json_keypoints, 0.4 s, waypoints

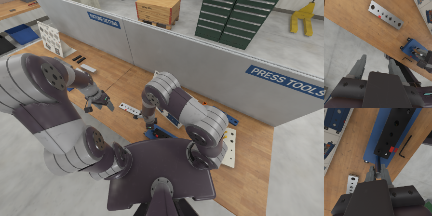R 290 47 130, 0 0 -100, -100 4 0, 19. L 360 296 314, 1 0 -100, -25 -97 -1, 66. Base. Camera 9 -4 866, 50 -5 -86, -9 -100 0
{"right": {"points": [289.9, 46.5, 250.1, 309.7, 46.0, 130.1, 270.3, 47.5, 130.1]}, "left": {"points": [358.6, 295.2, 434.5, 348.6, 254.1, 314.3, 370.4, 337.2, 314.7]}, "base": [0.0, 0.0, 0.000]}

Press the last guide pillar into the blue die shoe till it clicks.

{"right": {"points": [289.1, 46.9, 230.7, 299.4, 46.4, 110.7, 278.9, 47.2, 110.7]}, "left": {"points": [358.0, 295.2, 434.6, 348.0, 254.1, 314.4, 369.8, 337.2, 314.8]}}
